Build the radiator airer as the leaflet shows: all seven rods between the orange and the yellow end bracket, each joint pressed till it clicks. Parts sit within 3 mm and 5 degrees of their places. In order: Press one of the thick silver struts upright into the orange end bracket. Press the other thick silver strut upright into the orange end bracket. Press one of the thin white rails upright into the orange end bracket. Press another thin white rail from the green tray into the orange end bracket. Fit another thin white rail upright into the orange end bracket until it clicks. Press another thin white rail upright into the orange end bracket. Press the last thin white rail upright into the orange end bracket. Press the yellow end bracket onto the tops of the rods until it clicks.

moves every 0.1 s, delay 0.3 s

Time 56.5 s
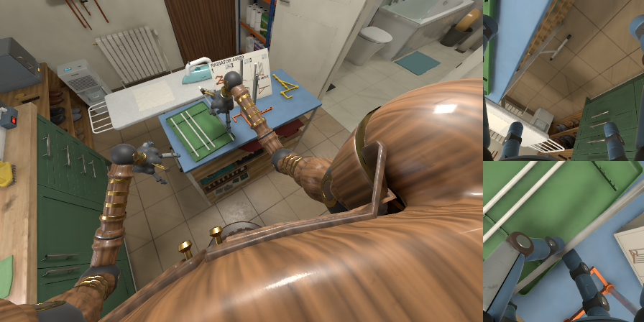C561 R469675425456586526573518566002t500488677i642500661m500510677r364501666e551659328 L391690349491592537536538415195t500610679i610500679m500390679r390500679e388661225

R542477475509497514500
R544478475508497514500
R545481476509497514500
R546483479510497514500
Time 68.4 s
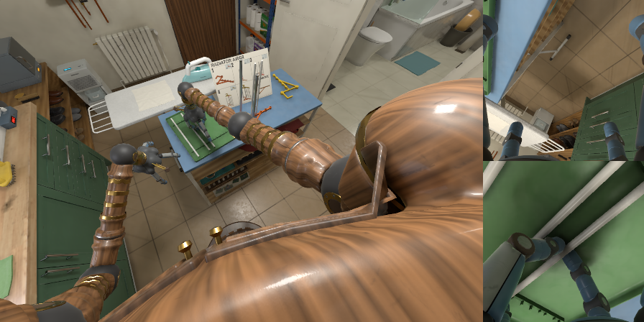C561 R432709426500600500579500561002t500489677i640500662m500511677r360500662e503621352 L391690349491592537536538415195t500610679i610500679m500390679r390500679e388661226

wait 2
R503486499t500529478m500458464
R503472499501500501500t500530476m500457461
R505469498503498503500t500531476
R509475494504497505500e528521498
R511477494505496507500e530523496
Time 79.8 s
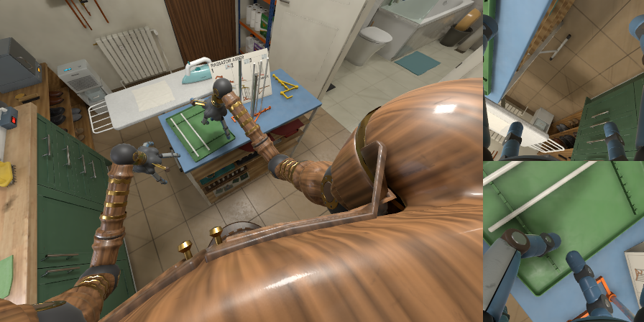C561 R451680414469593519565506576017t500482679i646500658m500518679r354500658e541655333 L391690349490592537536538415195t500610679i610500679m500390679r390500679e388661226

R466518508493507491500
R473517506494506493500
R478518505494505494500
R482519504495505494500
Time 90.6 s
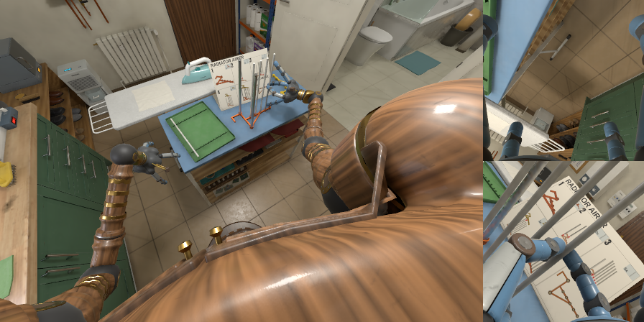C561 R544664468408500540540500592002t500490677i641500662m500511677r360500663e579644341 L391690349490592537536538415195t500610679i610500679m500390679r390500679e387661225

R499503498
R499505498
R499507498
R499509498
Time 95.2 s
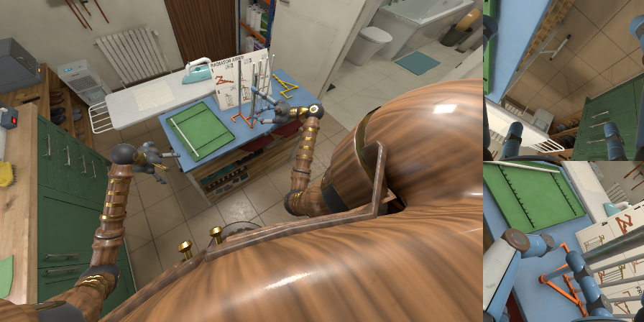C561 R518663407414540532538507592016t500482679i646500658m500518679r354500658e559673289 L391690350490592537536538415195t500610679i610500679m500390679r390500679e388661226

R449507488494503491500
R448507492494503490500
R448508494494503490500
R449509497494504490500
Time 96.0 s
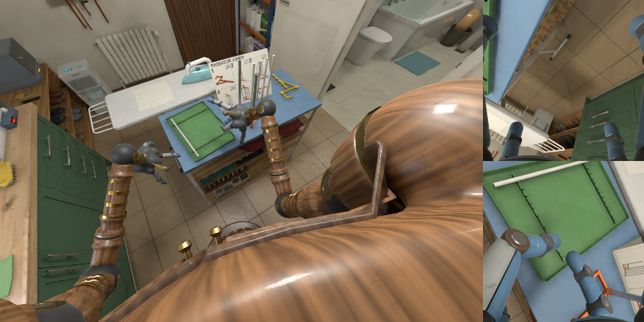C561 R470672399436572528551512585016t500482679i646500658m500518679r354500658e552673294 L391690350490592537536538415195t500610679i610500679m500390679r390500679e388661226

R449512506493505489500
R449513507493506489500
R450514507493506488500
R451515509492506488500e466467550
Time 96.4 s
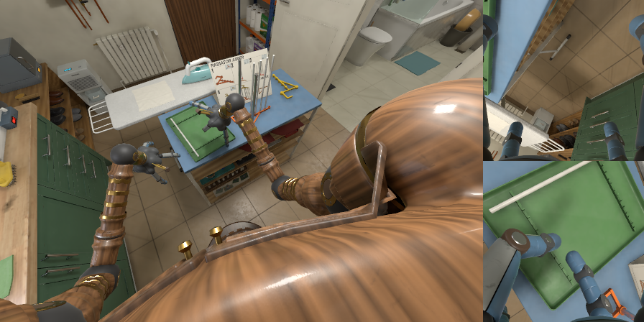C561 R451677401449583524558512580016t500482679i646500658m500518679r354500658e546666312 L391690350490592537536538415195t500610679i610500679m500390679r390500679e388661226

R451516510492506488500
R456517510492506488500
R462516508492506488500
R468515507493505489500
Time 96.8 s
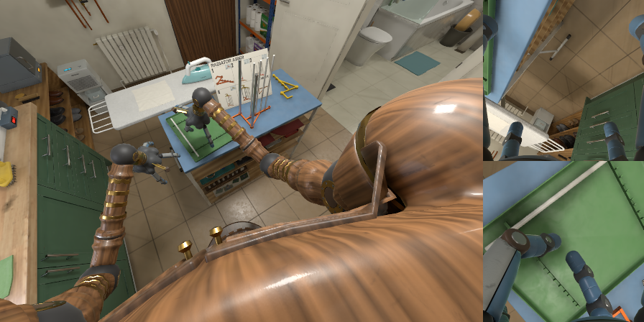C561 R429685404468593517568509573016t500482679i646500658m500518679r354500658e531653333 L391690349490592537536538415195t500610679i610500679m500390679r390500679e388661226

R475515505494505491500
R481515504494505492500
R485515504494505492500
R489515503495504492500
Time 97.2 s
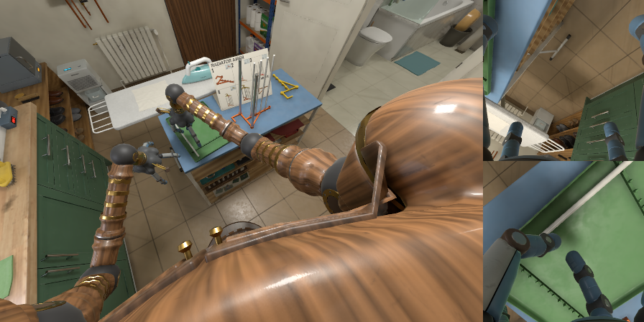C561 R415693407487599509575504566016t500482679i646500658m500518679r354500658e511636343 L392690349491592537536538415195t500610679i610500679m500390679r390500679e389661225

R494515502496503494500
R499509500498502497500
R501502499
hold
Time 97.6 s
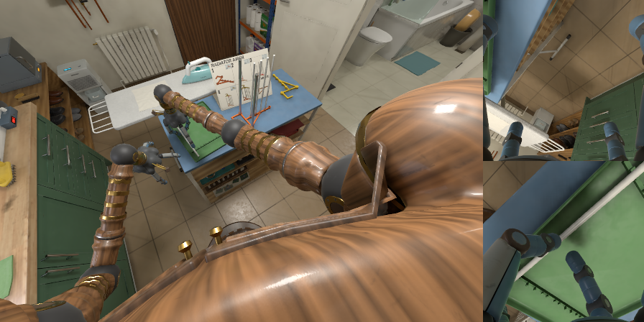C561 R409700409499600500579500561016t500482679i646500658m500518679r354500658e494620345 L392690349491592537536538415195t500610679i610500679m500390679r390500679e389661225

hold
R502499499500500500500
R502499499
R502502499
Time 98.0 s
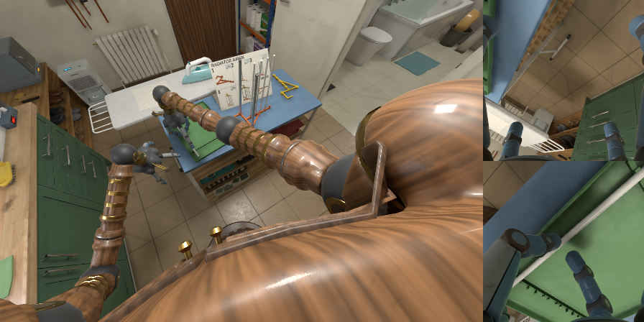C561 R409701409500600500580500561016t500482679i646500658m500518679r354500658e492619345 L392690349491592537536538415195t500610679i610500679m500390679r390500679e389661226

R503509500
R503513500500500500500
R503512499
R503510499
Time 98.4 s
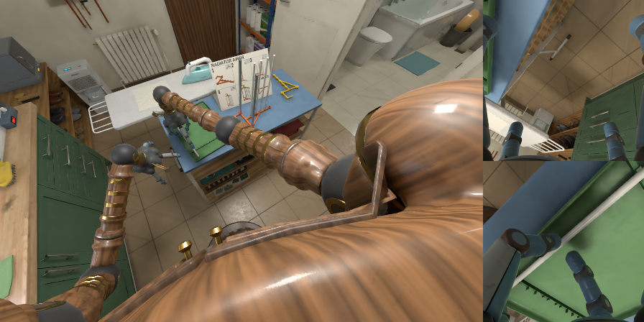C561 R409703409500600500580500560016t500482679i646500658m500518679r354500658e491618345 L392690349491592537536538415195t500610679i610500679m500390679r390500679e389661225

R503509499
R502506499
R502502498
Rt500504500m500495500
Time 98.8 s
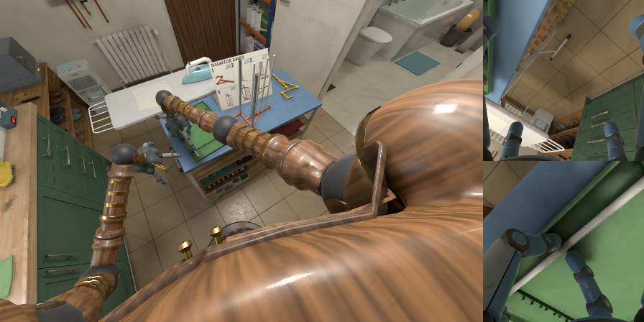C561 R410709409501600500580500560016t500482679i646500658m500518679r354500658e489617344 L392690349491592537536538415195t500610679i610500679m500390679r390500679e389661225

hold
Rt500504500m500495500
Rt500504500m500495500
Rt500508496i498500502m500488493r502500502
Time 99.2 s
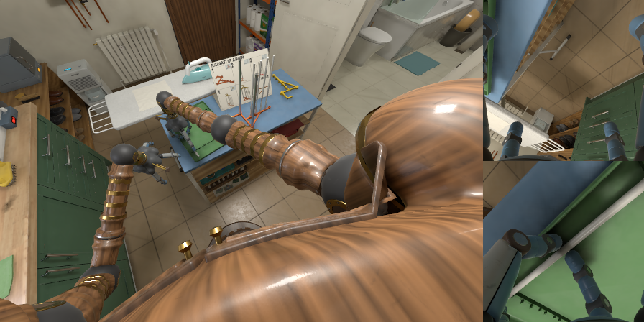C561 R409709409500600500580500560009t500485679i646500658m500514679r354500658e488617344 L392690349491592537536538415195t500610679i610500679m500390679r390500679e389661226

R503502498t500517488i493500506m500475482r507500506
Rt500526480i492500506m500463469r507500506
Rt500524482i492500506m500465471r508500506
Rt500524483i492500506m501465472r508500506
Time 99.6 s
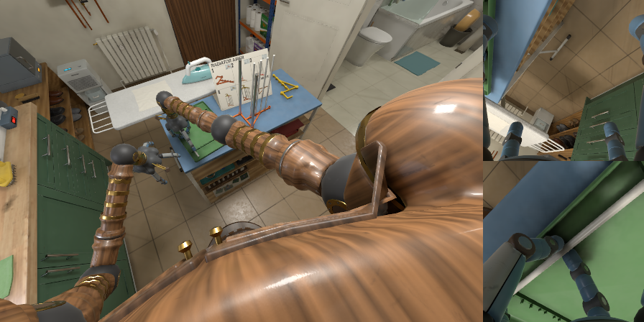C561 R409709409500600500580500560003t500488678i643500660m500511678r356500660e488617344 L392690349491592537536538415195t500610679i610500679m500390679r390500679e389661226

hold
Rr508500506
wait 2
R503486498t500527480i492500506m500461467
R503472498t500530477m500458462
R504469498502498503500t500531476m500457461
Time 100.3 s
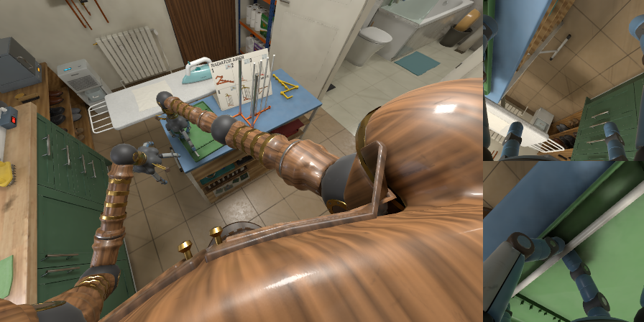C561 R409709409500600500580500560002t500489677i640500662m500510677r360500662e489617344 L392690349491592537536538415195t500610679i610500679m500390679r390500679e389661226

R506473495503496506500e527521506
R507476494503496507500
R507476495503495507500
R509474493504494508500
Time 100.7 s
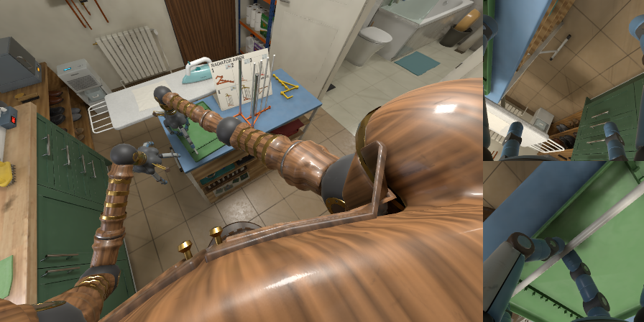C561 R410699409497600502578501562002t500489677i640500662m500510677r360500662e499625345 L392690349491592537536538415195t500610679i610500679m500390679r390500679e389661225

R513471490505494509500
R518470487505493511500
R523468484506492512500
R528467482507492513500
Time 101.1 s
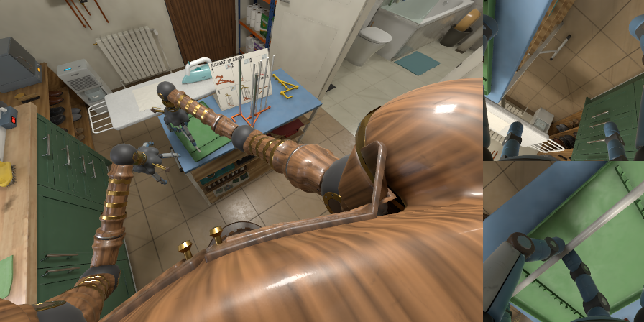C561 R413688406485599508573505568002t500489677i640500662m500510677r360500662e512636344 L392690349491592537536538415195t500610679i610500679m500390679r390500679e389661225

R533467480507492513500
R538468480507492513500e539529474
R542470481507492513500
R545472482507492513500
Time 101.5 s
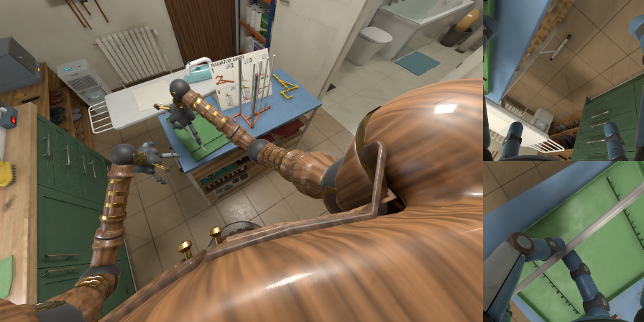C561 R424672398463591516561511578002t500489677i640500662m500510677r360500662e529651334 L391690349491592538536538415195t500610679i610500679m500390679r390500679e388661225

R547475484507493513500
R548478487507493512500
R550480490506493512500
R552482493506494511500
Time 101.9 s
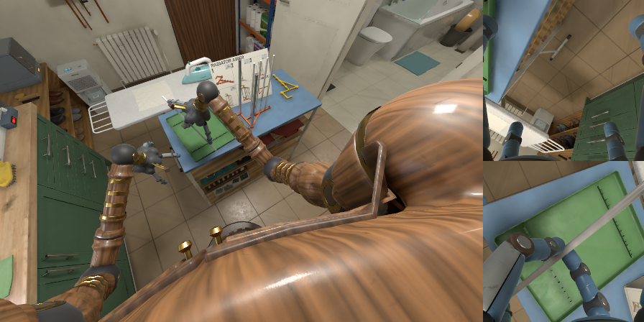C561 R440660392445581521551512585002t500489677i640500662m500510677r360500662e544664318 L391690349491592537536538415195t500610679i610500679m500390679r390500679e388661226

R553485497506495511500
R553487500506495511500
R554489504506495510500
R554491508506496510500
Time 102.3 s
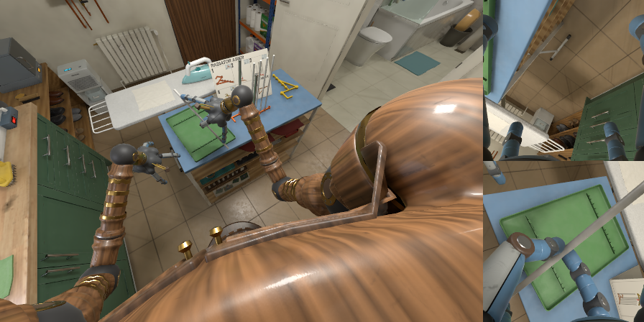C561 R461651388430567523540510591002t500489677i640500662m500510677r360500662e551671300 L391690350491592537536538415195t500610679i610500679m500390679r390500679e388661226

R554492512505497510500
R553494515505497509500
R552496519505497508500
R551496522504498508500
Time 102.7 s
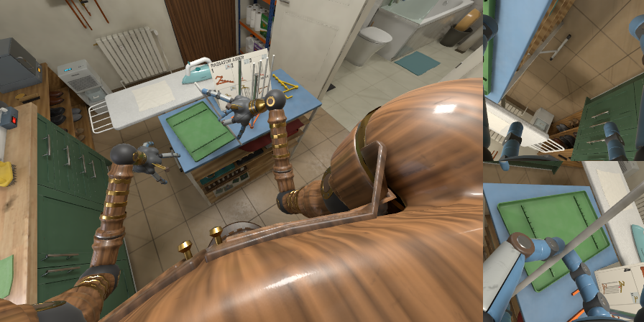C561 R483646391419553525533507594002t500489677i640500662m500510677r360500662e555673292 L391690350491592537536538415195t500610679i610500679m500390679r390500679e388661226

R549497524504498508500
R547499527504499507500e520494517
R545500529504500507500
R544501531504500507500
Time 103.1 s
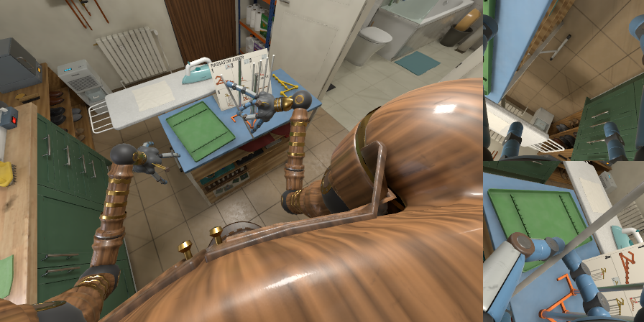C561 R508644401411538524528504596002t500489677i640500662m500510677r360500662e560672296 L391690350491592537536538415195t500610679i610500679m500390679r390500679e388661226

R540502533504500506500
R539502535504501506500
R537503537503501505500
R535504539503501505500
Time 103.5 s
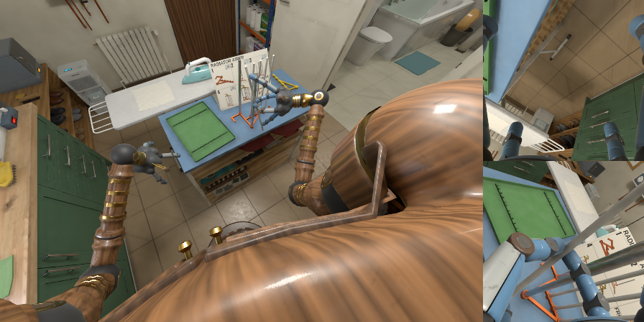C561 R525644413408528525527501596002t500489677i640500662m500510677r360500662e569668305 L391690350490592537536538415195t500610679i610500679m500390679r390500679e388661226

R532505540503502505500
R529506542502503505500
R527506544502504504500
R524507545502504504500
